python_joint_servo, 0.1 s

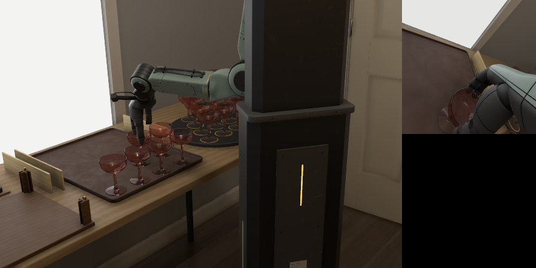R joints -53 2 90 -31 -70 58, 439 331 890, 0 0 -100, 100 0 0, 76, tips 19 7 149, 31 102 150, 8 101 150, -13 49 77. Torso joints 839. Camera -1223 453 1509, 92 -19 -35, -21 -98 -3
arm.servo_j([-0.924, 0.029, 1.566, -0.541, -1.219, 1.017])
arm.gripper.move(0.076)
arm.move_thumb(0.019, 0.007, 0.149)
arm.move_index(0.031, 0.102, 0.150)
arm.move_middle(0.008, 0.101, 0.150)
arm.move_ring(-0.013, 0.049, 0.077)
torso.move(0.839)

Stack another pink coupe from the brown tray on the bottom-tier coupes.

arm.servo_j([-0.924, 0.028, 1.568, -0.540, -1.220, 1.015])
arm.gripper.move(0.061)
arm.move_thumb(0.020, 0.019, 0.149)
arm.move_index(0.031, 0.095, 0.150)
arm.move_middle(0.008, 0.094, 0.149)
arm.move_ring(-0.013, 0.049, 0.074)
